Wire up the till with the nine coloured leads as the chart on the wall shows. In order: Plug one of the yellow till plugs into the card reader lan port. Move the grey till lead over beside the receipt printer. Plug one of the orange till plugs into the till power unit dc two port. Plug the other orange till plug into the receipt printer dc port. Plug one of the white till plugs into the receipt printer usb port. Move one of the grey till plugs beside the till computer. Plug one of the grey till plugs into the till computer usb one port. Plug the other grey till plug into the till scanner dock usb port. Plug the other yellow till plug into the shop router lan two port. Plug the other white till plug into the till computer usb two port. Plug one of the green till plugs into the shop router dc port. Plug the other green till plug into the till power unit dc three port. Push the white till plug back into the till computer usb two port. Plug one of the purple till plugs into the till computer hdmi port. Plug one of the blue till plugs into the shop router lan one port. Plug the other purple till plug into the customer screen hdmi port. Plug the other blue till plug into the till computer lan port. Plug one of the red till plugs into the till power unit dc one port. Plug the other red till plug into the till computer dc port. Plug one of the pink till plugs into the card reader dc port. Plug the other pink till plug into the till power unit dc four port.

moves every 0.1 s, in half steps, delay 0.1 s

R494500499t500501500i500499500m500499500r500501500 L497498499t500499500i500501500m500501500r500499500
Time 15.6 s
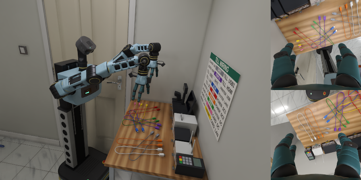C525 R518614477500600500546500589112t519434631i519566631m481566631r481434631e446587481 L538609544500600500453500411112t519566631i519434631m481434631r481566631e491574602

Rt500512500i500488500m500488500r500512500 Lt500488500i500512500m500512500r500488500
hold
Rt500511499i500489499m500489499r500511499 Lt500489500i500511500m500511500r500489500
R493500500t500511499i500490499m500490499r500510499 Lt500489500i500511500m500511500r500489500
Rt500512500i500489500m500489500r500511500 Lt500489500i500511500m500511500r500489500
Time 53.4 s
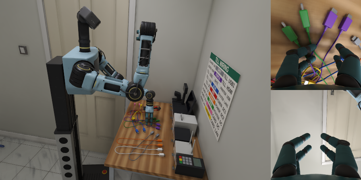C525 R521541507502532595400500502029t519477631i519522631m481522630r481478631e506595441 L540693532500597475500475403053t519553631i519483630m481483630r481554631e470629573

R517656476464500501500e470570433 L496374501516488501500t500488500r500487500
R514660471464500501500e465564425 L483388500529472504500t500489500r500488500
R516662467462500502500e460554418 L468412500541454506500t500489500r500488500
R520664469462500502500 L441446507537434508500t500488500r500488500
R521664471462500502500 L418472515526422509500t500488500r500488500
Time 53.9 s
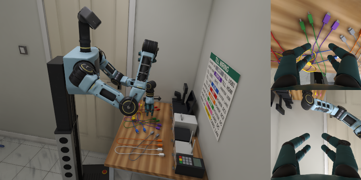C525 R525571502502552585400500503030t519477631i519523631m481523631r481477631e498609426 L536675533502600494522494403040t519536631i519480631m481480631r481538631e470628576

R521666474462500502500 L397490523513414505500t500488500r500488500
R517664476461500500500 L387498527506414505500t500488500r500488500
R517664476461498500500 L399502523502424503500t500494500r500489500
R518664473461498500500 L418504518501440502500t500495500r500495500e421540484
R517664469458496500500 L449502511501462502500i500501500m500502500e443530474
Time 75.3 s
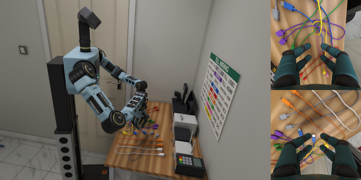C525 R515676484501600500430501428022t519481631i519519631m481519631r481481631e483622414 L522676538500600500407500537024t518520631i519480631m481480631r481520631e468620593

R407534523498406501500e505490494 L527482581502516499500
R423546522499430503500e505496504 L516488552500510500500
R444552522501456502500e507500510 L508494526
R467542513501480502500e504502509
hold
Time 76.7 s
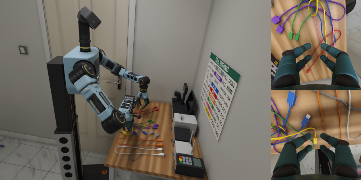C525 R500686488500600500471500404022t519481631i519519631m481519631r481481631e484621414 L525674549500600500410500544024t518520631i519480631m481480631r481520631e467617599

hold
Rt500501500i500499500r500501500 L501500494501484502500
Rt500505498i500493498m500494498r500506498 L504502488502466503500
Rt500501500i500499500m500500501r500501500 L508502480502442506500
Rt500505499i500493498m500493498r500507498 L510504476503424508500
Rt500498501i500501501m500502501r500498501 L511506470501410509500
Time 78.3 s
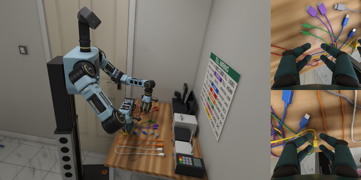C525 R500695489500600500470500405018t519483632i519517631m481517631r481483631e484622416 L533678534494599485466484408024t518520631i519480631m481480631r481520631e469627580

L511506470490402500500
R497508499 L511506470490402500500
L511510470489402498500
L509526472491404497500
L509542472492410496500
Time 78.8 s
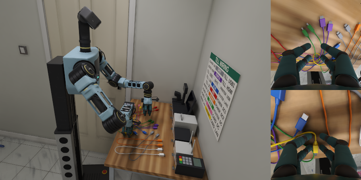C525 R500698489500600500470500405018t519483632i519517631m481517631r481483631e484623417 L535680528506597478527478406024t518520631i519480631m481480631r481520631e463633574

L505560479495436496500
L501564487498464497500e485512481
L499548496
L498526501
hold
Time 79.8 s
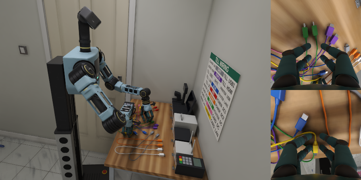C525 R500698489500600500470500405018t519483632i519517631m481517631r481483631e484623417 L537691525515597479557474422024t518521631i519481631m481481631r481521631e460636570

Lt500532501i500516494m500516494r500518502
Lt500528500i500516493m500516493r500518501
Lt500526496i500515492m500515492r500518499
Lt500528491i500514491m500514491r500518498
Lt500524491i500512491m500511491r500518497
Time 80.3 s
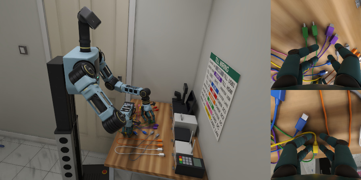C525 R500698489500600500470500405018t519483632i519517631m481517631r481483631e484623417 L537691525515597479557474422046t518566628i519504621m481504621r481547632e460636570

Lt500518492i500508492m500508492r500518496
Lt500513493i500505493m500506493r500518494
Lt500511493i500503495r500514495
Lt500509494r500510496
Lr500507498
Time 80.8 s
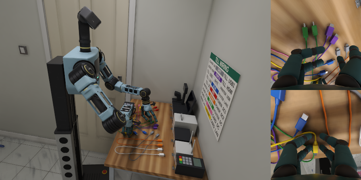C525 R500698489500600500470500405018t519483632i519517631m481517631r481483631e484623417 L537691525515597479557474422063t518591616i519513611m481513611r481571625e460636570

Lt500502499r500505499
Lr500505499
Lr500505499
Rt500506499i500495500m500494499r500504500 L498506501r500506498
R498498501500502500500 L498524501r500506497
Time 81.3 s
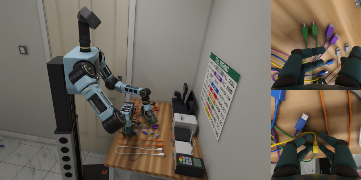C525 R500698489500600500470500405016t519484631i519516631m481516631r481484631e484623417 L537691525515597479557474422063t518592615i519513611m481513611r481579623e460636570

R498498504t500506500i500495500m500494500r500504500 L497542499r500507497
Rt500505500i500495500m500500501r500499500 L497556499r500506497
Rt500505500i500495500m500501500 L497560499r500506496
Rt500505500i500495500 L497556499r500507495
Rt500505500i500495500 L498546501
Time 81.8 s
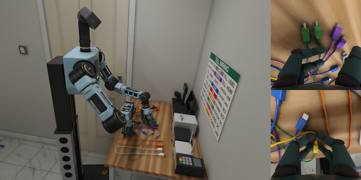C525 R500698489500600500469500405001t519492631i519510632m481514631r481484631e484623417 L537702525515597479557475422063t518592615i519513611m481513611r481588618e460637567

Rt500506500i500494500 L498528501r500504497
Rt500507499i500493499
Rt500506498i500492497m500495499r500504499 Li500499502
Rt500518490i500474485m500477489r500522490 Li500497505
Rt500527482i500461472m500464477r500536478 Li500495507m500498502
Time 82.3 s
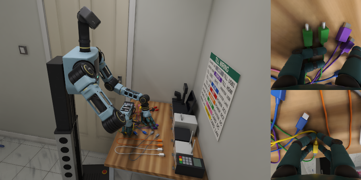C525 R500698489500600500469500405000t519494633i519509633m481512631r481486630e484623417 L537705525516597479557474422061t518592615i519515608m481515609r481592615e460637566

Rt500532477i500456463m500460469r500541471 Li500494508
R500486500501500502500i500457464m500460470 L497504499i500493508
R500460500502500506500r500539472 Li500491509
R507422503506508515500t500529479 Li500490509
R515388511511522526500 Li500489510
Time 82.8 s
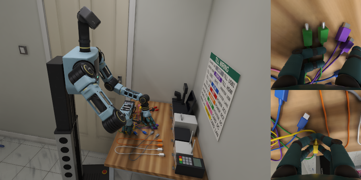C525 R500693489497600501468500405000t519497631i519507631m481511630r481488630e485621416 L537705525516597479557474422062t518592615i519514610m481515609r481592615e459637566

R526364521516540537500 Li500489510
R533352530522556546500 Li500488510
R538346534529564548500i500459466
R537344533533566548500
R533342530537562543500
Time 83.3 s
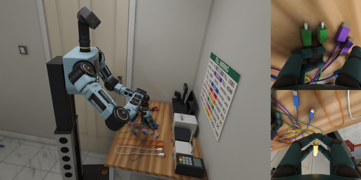C525 R506663495473594523436501423000t519497631i519507632m481511630r481488630e489615413 L537705525516596479557474422063t518592615i519513610m481514610r481592615e459637566

R528340527538558537500 Li500490509
R525340522539554531500
R523338518539550529500 Li500491509
R516366516535540522500 Li500492508
R510414510523526516500t500527480
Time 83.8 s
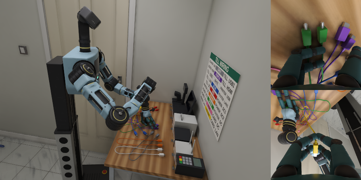C525 R511629501470575559411501454000t519498630i519507631m481511630r481487630e488612408 L537704525516597479557474422063t518592615i519513610m481515609r481592615e459637567

Li500493508
Rm500461470
Li500494507
hold
Rt500522486i500465474m500466478r500533479
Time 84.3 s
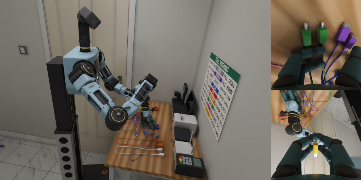C525 R512626501470572563410500457000t519498630i519507631m481511630r481487630e488612407 L537705525516597479557474422062t518592615i519514610m481515609r481592615e459637567

Rt500516490i500472482m500474485r500526486 Li500494507
Rt500510494i500481489m500482491r500517492
Rt500504497i500491495m500491496r500508497
Rt500501499i500496498m500496499r500504499
Rt500501499i500497498
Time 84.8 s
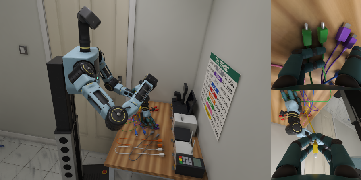C525 R512626501470572563410500457000t519495630i519507631m481511631r481486631e488612407 L537705525516597480557474422062t518592615i519514610m481515609r481592615e459637567

Li500493508
hold
Li500492508
R498492501
R501470502506504501500t500502499
R502440503511510505500 Li500491509
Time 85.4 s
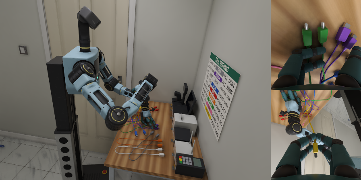C525 R512626501470572563410500457000t519495630i519508631m481512631r481485631e488611407 L537705525516597480557474422062t518592615i519514610m481515609r481592615e459637567

R502408503517516507500
R503388505521520510500
R503376505523522508500t500500499i500497498
R503372505525522507500 Li500491509
R502368506525520507500e516472499
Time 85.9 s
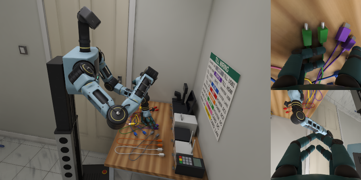C525 R513603502477561576404500471000t519494630i519507630m481508630r481490630e489608406 L537705525516597479557474422062t518592615i519514610m481514610r481592615e459637567

R501368504525518507500e519468499 Li500490509
R499368503523516506500t500498501i500502501m500498501r500502501
R499368503522514504500
R499368503522514504500i500501501m500498501r500502501
R499368503522514504500t500501501i500499501m500498501r500503501
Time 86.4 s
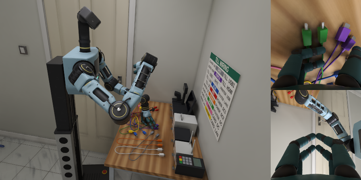C525 R513578503484549586402501481000t519492631i519508631m481506631r481491631e494601406 L537705525516597480557474422063t518592615i519513610m481514610r481592615e459637567

R499368503522516504500t500502500i500498500m500498500r500504500 Li500491509
R499366503522516504500t500505497i500491495m500489495r500511495 Li500491508
R498366504521516502500t500516490i500474484m500472483r500527484e526444516 Li500492508
R498368504521514502500t500525482i500464470m500461468r500538469e524444517
R498368504523514501500t500518489i500472481m500469478r500530479e523438518
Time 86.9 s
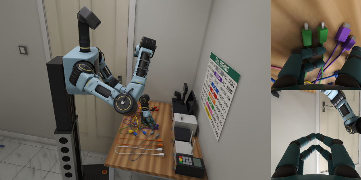C525 R514551503493536593400500492000t519495629i519505630m481504631r481494631e499590410 L537705525516597480557474422063t518592615i519513610m481514610r481592615e459637567

R499372503523514501500t500510494i500481488m500478486r500521487e519440516
R499386503520514501500t500504498i500490495m500488493r500512493 Li500493508
R499408503517512500500t500497501i500501500m500498498r500502498
R499442503r500501498
Rm500498498
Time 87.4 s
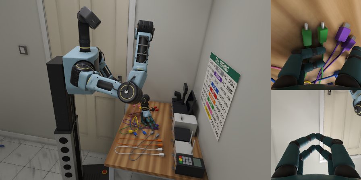C525 R514527504502523597400500502000t519492630i519506630m481505631r481492630e502579413 L537705525516597479557474422062t518592615i519514610m481514610r481592615e459637567

hold
Rt500511494i500483489m500481488r500519489
Rt500521486i500470476m500468475r500532476
Rt500521485i500470475m500468473r500533474 Li500492508
Rt500514491i500478484m500476482r500524483
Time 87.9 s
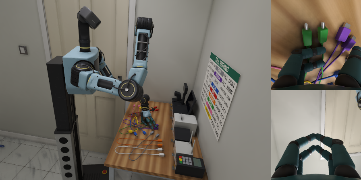C525 R514525504502522598400500502000t519494628i519504628m481504629r481494629e503579413 L537705525516597479557474422062t518592615i519514610m481514610r481592615e459637567

Rt500507496i500487492m500484490r500516490
Rt500501500i500496498m500494496r500506496
Rt500496502i500504502m500502501r500498501
Ri500504501m500502500
Rt500497501i500503501r500499500 Li500491509
Rt500509496i500488493m500487492r500513492
Rt500520489i500472481m500472480r500528480
Rt500524483i500467472m500466470r500534471
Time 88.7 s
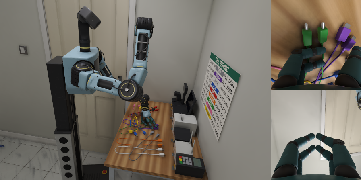C525 R514525504502522598400500502000t519493628i519505627m481505628r481493628e502579413 L537705525516597479557474422062t518592615i519514610m481514610r481592615e459637567

Rt500518488i500474480m500473478r500527479
Rt500511493i500482488m500481486r500519487
Rt500505498i500491495m500489494r500510494
Rt500499500i500500501m500499499r500501499
Rt500496502i500506502m500503502r500496502 Li500490509
Rt500496502i500505502m500503502
Rt500501500i500499499m500497499r500503499
Rt500514493i500480488m500479487r500521488
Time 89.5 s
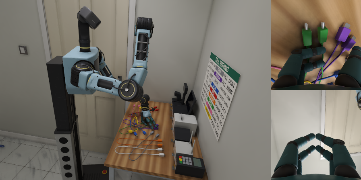C525 R514525504502522598400500502002t519489629i519508628m481507629r481491629e502579413 L537705525516597479557474422062t518592615i519513610m481514610r481592615e459637567

Rt500525484i500467474m500467473r500534474
Rt500521486i500471476 Li500491509
Rt500515491i500479485m500477483r500524483 Li500491508
Rt500508496i500487493m500485491r500515491
Rt500502499i500496498m500494497r500506497 Li500492508
Rt500496503i500506503m500503502r500497502
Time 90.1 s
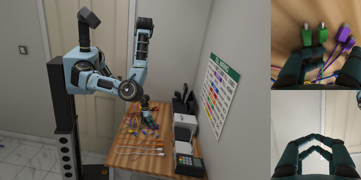C525 R514525504502522598400500502000t519493628i519504626m481504627r481493627e502579413 L537705525516597479557474422063t518592615i519513610m481514610r481592615e459637567

Rt500496502i500506503m500503502r500497502
Li500493508
Rt499509496i500488494m500488493r500512493
Rt499521489i500472481m500473480r500528481
Rt500525484i500466472m500467471r500533472
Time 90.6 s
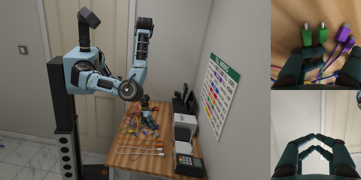C525 R514525504502522598400500502000t518494628i519504627m481504627r481493627e503579413 L537705525516597479557474422062t518592615i519514610m481514610r481592615e459637567

Rt500518489i500474481m500474480r500526480
Rt500512493i500482488m500482487r500518487
Rt500505497i500490495m500490494r500510494
Rt500499501i500499500m500499500r500501500
Rt500496502i500505502m500504502r500497502
Ri500505502m500503502r500497502
hold
Rt500509495i500487493m500486493r500514493
Rt500521488i500472481m500471480r500529481
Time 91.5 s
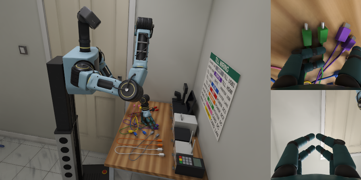C525 R514525504502522598400500502002t519490629i519508628m481507629r481491629e502579413 L537705525516597479557474422062t518592615i519514610m481514610r481592615e459637567

Rt500524484i500466473m500466471r500535472
Rt500518489i500474481m500473479r500528480
Rt500512494i500482489m500481487r500520488
Rt500505498i500491495m500489494r500511494
Rt500499501i500501500m500499499r500502499
Rt500496502i500506503m500504502r500496502
Ri500505502
Rt500499500i500501500m500500501r500500501 Li500492508
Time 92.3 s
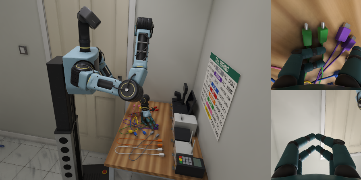C525 R514525504502522598400500502001t519490629i519508628m481507629r481491629e503579413 L537705525516597479557474422062t518592615i519514610m481514610r481592615e459637567

Rt500512494i500483490m500482489r500518490
Rt500523486i500468477m500468475r500532476
Rt500523485i500469475m500467472r500533473
Rt500516491i500477484m500475482r500525482
Rt500510495i500486491m500483489r500517489
Rt500503499i500494497m500492496r500508496
Rt500497502i500504502m500501501r500498501
Rt500495502i500506503m500504502r500497502
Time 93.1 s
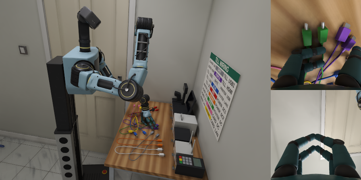C525 R514525504502522598400500502000t519491629i519506627m481505628r481492628e503579413 L537705525516597479557474422062t518592615i519514610m481514610r481592615e459637567

Rm500503501
Rt500506497i500492496m500492495r500509495
Rt500519490i500475484m500475483r500525483
Rt500526483i500465472m500466471r500534471
Rt500520488i500473479m500472478r500528478
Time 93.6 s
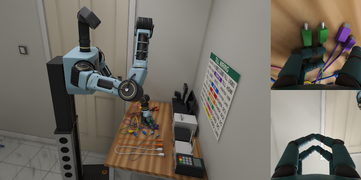C525 R514525504502522598400500502000t519493628i519504626m481504627r481493627e502579413 L537705525516597479557474422062t518592615i519514610m481514610r481592615e459637567

Rt500513493i500481487m500480486r500520486
Rt500507497i500489494m500489493r500511493
Rt500501500i500498499m500497499r500503499
Rt500496502i500505502m500504502r500496502
Ri500505502r500497502
hold
Rt500509496i500488494m500486493r500514493
Rt500520489i500472482m500471481r500529481
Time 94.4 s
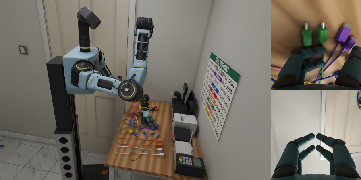C525 R514525504502522598400500502000t519492629i519506627m481505628r481492628e502579413 L537705525516597479557474422062t518592615i519514610m481514610r481592615e459637567

Rt500524484i500466473m500466472r500534472
Rt500518488i500474481m500473479r500528479
Rt500512493i500483488m500481487r500520487
Rt500505497i500491495m500490494r500511494
Rt500499500i500501500m500499499r500502499
Rt500496502i500506503m500504502r500497502
hold
Rt500501500i500499500m500497499r500503499
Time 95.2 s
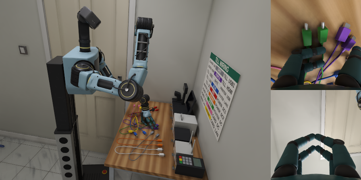C525 R514525504502522598400500502000t519490629i519507628m481506628r481491628e502579413 L537705525516597479557474422062t518592615i519514610m481514610r481592615e459637567

Rt500514493i500480488m500479487r500521487
Rt500525484i500467474m500467473r500534474
Rt500521486i500471476r500531475
Rt500515491i500479485m500477483r500523484
Rt500508496i500488492m500485491r500515491
R498502501t500504498i500494496m500492495r500509495
R498520501496498501500t500499500i500499499m500497498r500504498
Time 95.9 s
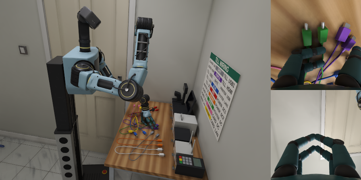C525 R514525504502522598400500502000t519493628i519504626m481504627r481493627e502579413 L537705525516597479557474422062t518592615i519514610m481514610r481592615e459637567

R497544499493494500500t500489503i500511503m500510502r500492502
R497582499486488500500t500481504i500521505m500521504r500481504
R499614498480482499500i500520505m500521504r500480504
R498640497474478498500t500492501i500513502m500514502r500487502
R498654497473476497500t500499500i500504501m500505501r500496501e476566483
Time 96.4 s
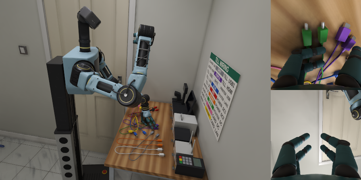C525 R514546503493533594400500492033t519475632i519524631m481525631r481475631e500588411 L537705525516597479557474422062t518592615i519514610m481514610r481592615e459637567

R496660498472476498500t500502500m500499500r500501500e473562482
R496660498471476496500t500502500i500498500r500502500e472556481
R496660498472476495500t500502500m500498500r500502500
R496662498471474493500t500502500i500498500m500498500r500502500
R494662499470474492500i500498500m500498500r500502500
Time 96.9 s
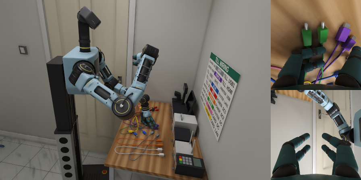C525 R513580502478550584403500475029t519478631i519523631m481523631r481477631e494601408 L537705525516597479557474422062t518592615i519514610m481514610r481592615e459637567

R493662497470472492500m500498500r500502500
R492660496468468488500t500501500
R491660494465462485500i500499500
R489660491462456480500m500499500r500501500
R486660490460450477500i500499500e508510526 Li500491509
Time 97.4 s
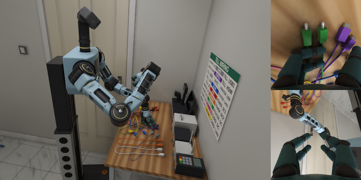C525 R512610501467568565411501454026t519479631i519521631m481521631r481479631e492608410 L537705525516597480557474422062t518592615i519514610m481514610r481592615e459637567

R483658490459446472500t500501500i500499500m500499500r500501500
R482658488458444468500
R482658488462442463500
R482658488465440461500
R482656488468436457500
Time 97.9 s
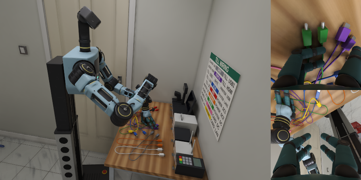C525 R509644498465589529437501422024t519480631i519520631m481520631r481479631e493611416 L537705525516597479557474422062t518592615i519514610m481514610r481592615e459637566

R481652494471432452500e512502528
R482638498477430450500e544442521
R483622497484434453500e567390527
R489604491489442459500e567378534
R493584486493454466500e546412534
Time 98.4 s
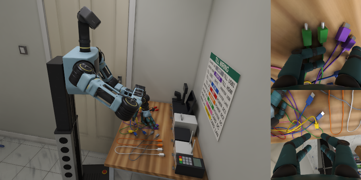C525 R506673497489599502480500402024t519480631i519520631m481520631r481480631e501600422 L537705525516597479557474422062t518592615i519514610m481514610r481592615e459637566

R496560488497466475500e524454527
R495532493e510480515
R496512498500492493500
hold
hold
